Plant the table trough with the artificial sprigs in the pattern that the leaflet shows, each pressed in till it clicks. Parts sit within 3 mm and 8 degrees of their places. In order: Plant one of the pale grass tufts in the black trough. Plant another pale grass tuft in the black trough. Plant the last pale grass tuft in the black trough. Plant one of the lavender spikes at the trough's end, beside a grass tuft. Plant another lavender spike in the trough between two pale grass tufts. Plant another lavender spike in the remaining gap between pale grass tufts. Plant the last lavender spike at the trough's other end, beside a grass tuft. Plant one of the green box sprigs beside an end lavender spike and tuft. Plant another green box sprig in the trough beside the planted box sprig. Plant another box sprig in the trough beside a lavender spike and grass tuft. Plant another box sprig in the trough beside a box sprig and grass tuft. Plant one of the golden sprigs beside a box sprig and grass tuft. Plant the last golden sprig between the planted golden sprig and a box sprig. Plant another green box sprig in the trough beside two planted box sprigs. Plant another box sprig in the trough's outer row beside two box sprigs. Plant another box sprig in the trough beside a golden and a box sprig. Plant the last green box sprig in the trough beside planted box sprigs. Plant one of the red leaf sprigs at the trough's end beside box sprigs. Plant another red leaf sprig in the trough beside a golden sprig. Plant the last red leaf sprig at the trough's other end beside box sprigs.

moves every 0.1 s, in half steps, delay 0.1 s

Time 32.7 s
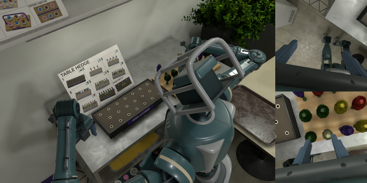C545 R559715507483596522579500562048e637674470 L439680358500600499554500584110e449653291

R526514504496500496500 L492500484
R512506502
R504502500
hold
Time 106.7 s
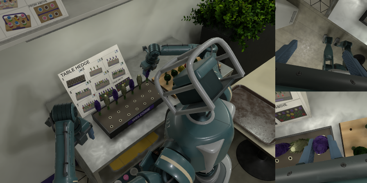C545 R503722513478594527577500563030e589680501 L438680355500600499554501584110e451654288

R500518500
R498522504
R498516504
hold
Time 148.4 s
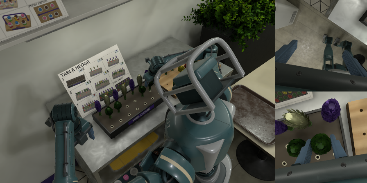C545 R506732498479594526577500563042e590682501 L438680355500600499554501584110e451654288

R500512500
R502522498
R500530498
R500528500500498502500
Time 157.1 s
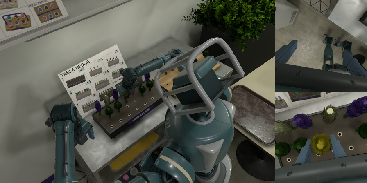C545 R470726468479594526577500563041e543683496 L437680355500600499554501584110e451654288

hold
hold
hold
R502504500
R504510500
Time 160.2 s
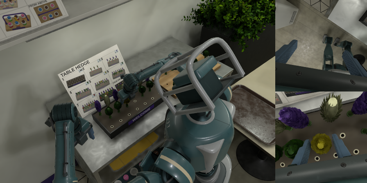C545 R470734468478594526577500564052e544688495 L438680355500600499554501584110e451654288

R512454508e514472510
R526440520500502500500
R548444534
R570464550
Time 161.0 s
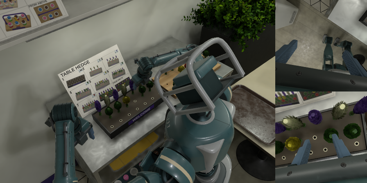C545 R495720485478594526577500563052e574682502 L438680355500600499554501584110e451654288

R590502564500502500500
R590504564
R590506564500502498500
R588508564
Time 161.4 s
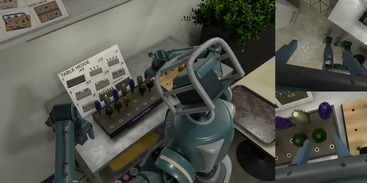C545 R515721499478594526578501563052e599680498 L438680355500600499554501584110e451654288

R588510566
R590512564
R590512564
R588514562e570488450
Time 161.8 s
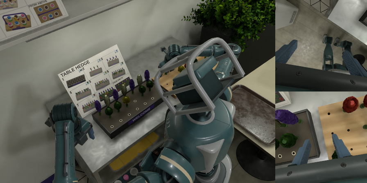C545 R532723511478594526578501563052e616677490 L438680355500600499554501584110e451654288

R588514564e562496450
R590512564500502500500e548492454
R584512558e542490458
R574514552
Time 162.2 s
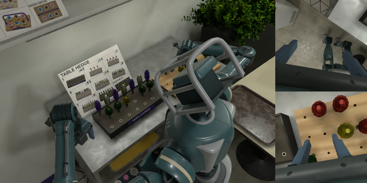C545 R551726525478594526579501562052e629674479 L438680355500600499554501584110e451654288

R558512542
R544510532500502498500
R526506518
R510504508
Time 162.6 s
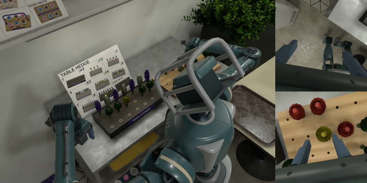C545 R563729533479594526579501561052e634673474 L438680355500600499554501584110e451654288

hold
R500500500
hold
R498506502
R496518504
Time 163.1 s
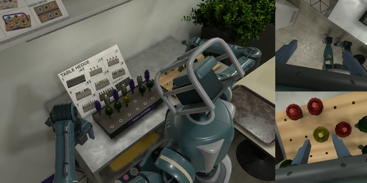C545 R563729534479594527579500561052e634673474 L438680355500600499554501584110e451654288

R494532508
R490544512502500500500
R490546512
R492536508
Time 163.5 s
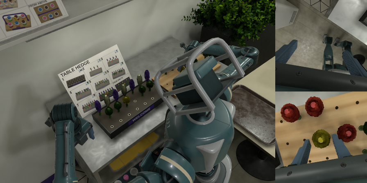C545 R562737536479594527579500561052e632673476 L438680355500600499554501584110e451654288

R496520506
R498508502
hold
hold
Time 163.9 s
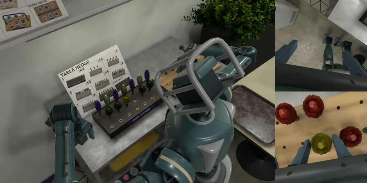C545 R561741537479594527579500561052e631673478 L438680355500600499554501584110e451654288

hold
R500500500500500500460
R500500500500500500460
R500500500500500500460
R500500500500500500490
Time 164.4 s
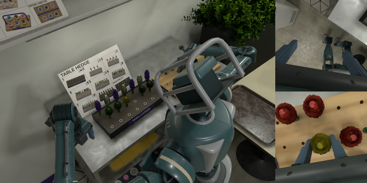C545 R561741537479594527579500561042e631673478 L438680355500600499554501584110e451654288

R500500500500500500490
R500500500500500500490
R500490500
R500474500
R496454498
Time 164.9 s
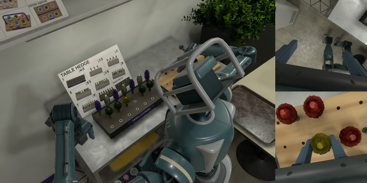C545 R561739537479594527579500561041e631673478 L438680355500600499554501584110e451654288

R488438490e500508500
R470436476
R444448458500498500500
R426460446
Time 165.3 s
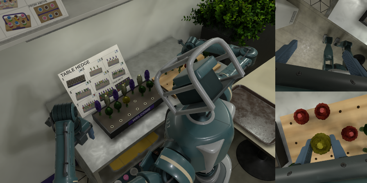C545 R556726533479594527579500561041e631674477 L438680355499600499554501584110e451654288

R420464442
R424466442
R422466442
R422466442
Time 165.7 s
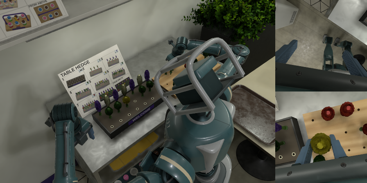C545 R539719520479594527578499562041e624675485 L438680355499600499554501584110e451654288

R424466442
R422466440498498502500
R422466440
R422466442500498500500e410498536 Le500500500
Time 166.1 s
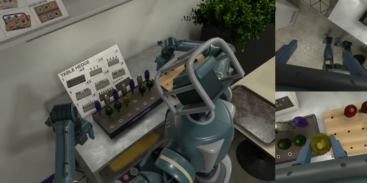C545 R522711507479594527578500563041e609677494 L438680355499600499554501584110e451654288

R422468442
R420476440
R420490438
R420500438500498502500
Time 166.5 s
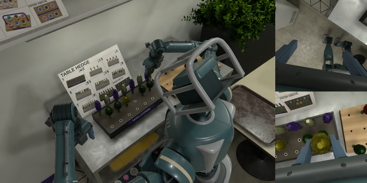C545 R503705493479594527578499563041e581677502 L438680355499600499554501584110e451654288

R420510438
R430532446
R442562454
R458576466e460526494
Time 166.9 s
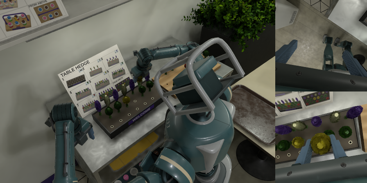C545 R488712481479594527577499563041e563680501 L438680355499600499554501584110e451654288

R470574476e474522494
R480562484e484522496
R490548490
R498532498500498500500
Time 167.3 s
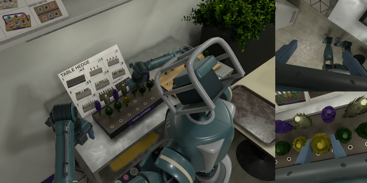C545 R483726477478594527577500563041e558684500 L438680355500600499554501584110e451655288

R500512500
hold
hold
R500502498
R500508498
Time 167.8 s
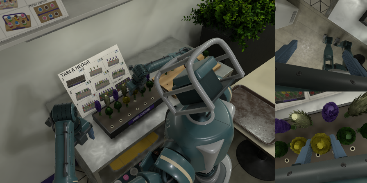C545 R483728477478594527577500564041e559685500 L438680355500600499554501584110e451654288

R500516500
R498522504
R498516504
hold
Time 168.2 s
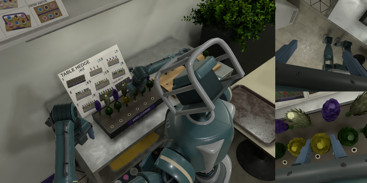C545 R482731478478594527577500564041e559687500 L438680355500600499554501584110e451654288

hold
R500512500
R502524498
R502530498
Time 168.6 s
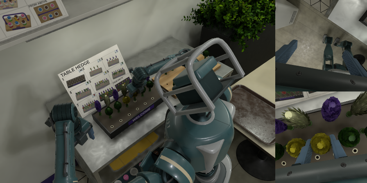C545 R483734478478594527577500564041e559688500 L438680355500600499554501584110e451654288

R500526500
R500522500
R500518498
R500506498
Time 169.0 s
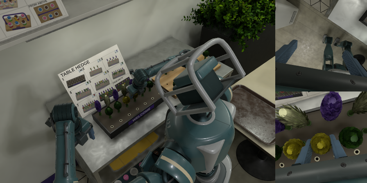C545 R482735478477594527577500564041e559689500 L438680355499600500554501584110e451654288

R500494498
R500492498
hold
hold
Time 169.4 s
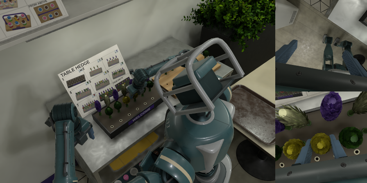C545 R482735478478594527577500564041e559689500 L438680355500600499554501584110e451655288

hold
R500492498500500498511
hold
hold
hold
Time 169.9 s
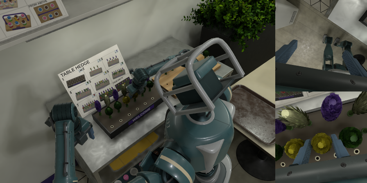C545 R482734477478594527577500564052e559688500 L438679355499600499554501584110e451654288

R502500502
R504484502
R506466502
R520450506
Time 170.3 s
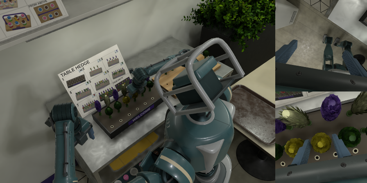C545 R483732478478594527577500564052e559688500 L438680355500600499554501584110e451654288

R538444512
R564458520
R582480526500502500500
R592496530e606488502
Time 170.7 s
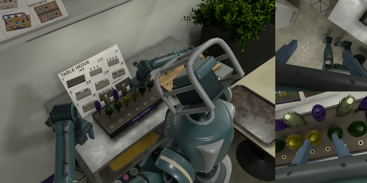C545 R491722480478594527577500564052e567683502 L438680355500600499554501584110e451654288

R594506530e612484492
R594510528
R594510528500502500500
R594510530
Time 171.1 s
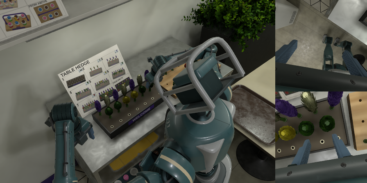C545 R511722486478594527577500563052e592681500 L438680355500600499554501584110e451654288

R596510530
R596510530500502498500
R592510530e606478428
R586512526e592482424
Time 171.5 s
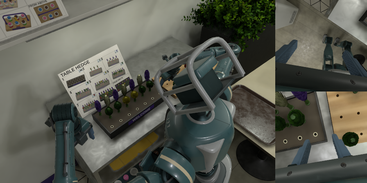C545 R535725493478594527578500562052e623675485 L438680355500600499554501584110e451654288

R574514522e572486430
R552512518
R536512512
R518506506500502500500
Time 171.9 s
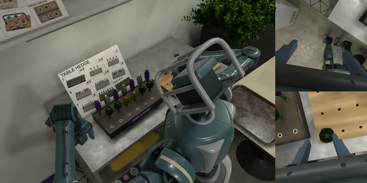C545 R548727497478594527578500562052e634672474 L438680355500600499554501584110e451654288

R506502502
hold
hold
R500516502
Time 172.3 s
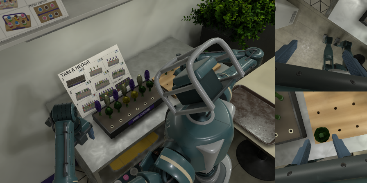C545 R550728498479594527579500561052e636672472 L438680355500600499554501584110e451654288

R498534506
R494546512
R490550514
R490542510
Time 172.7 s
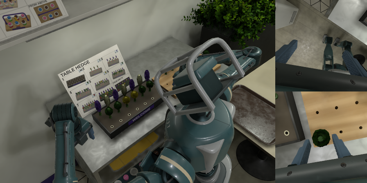C545 R549736500479594527579500561052e634671474 L438680355500600499554501584110e451654288

R494528506
R498514504
hold
hold
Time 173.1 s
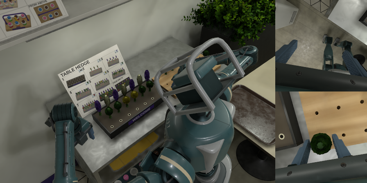C545 R548741501479594527579500561052e632672477 L438680355500600499554501584110e451654288

hold
R500498500500500500460
R500498500500500500460
R500500500500500500460
R500500500500500500460
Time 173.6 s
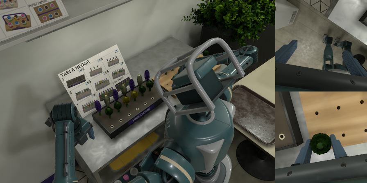C545 R548741501479594527579500561040e632672476 L438680355500600499554501584110e451654288

R500500500500500500490
R500500500500500500490
R500490500500500500490
R500474500500500500490
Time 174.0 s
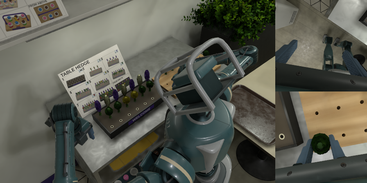C545 R548741501479594527579500561037e632672476 L438680355500600499554501584110e451654288

R494454498
R486434492
R466438476
R438460456
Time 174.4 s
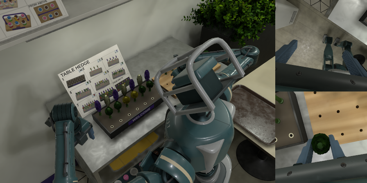C545 R545728499478594527579500561037e631672478 L438680355499600499554501584110e451654288

R418480444
R412492440498498500500
R410496438
R412496438e370524565
